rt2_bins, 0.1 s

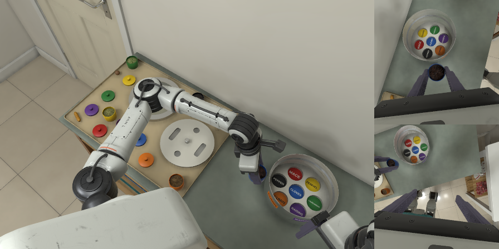R 416 -145 1155, 0 0 -100, 0 -100 0, 128. L 499 141 939, 23 -21 -95, -65 -76 0, 53. Base. Camera 155 -80 1808, 22 48 -85, 89 -46 -3

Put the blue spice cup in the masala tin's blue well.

0 128 128 128 128 128 128 0 144 116 129 128 128 140 170 128 128 128
